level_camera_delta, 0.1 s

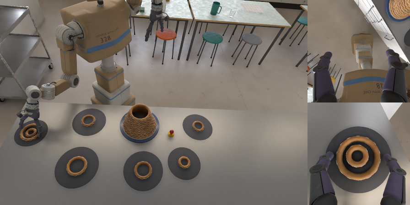R -645 972 545, -21 82 -53, -92 0 38, 121, tips 0 -69 146, 0 69 147. L 50 582 1008, 1 100 -1, -63 0 -77, 126, tips 0 75 146, 0 -74 147. Base. Camera 994, 6 77 63, 100 -8 0

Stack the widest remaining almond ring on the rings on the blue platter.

R500503500500500500471t500511500i500488500 L500500500500500500500 B500500500
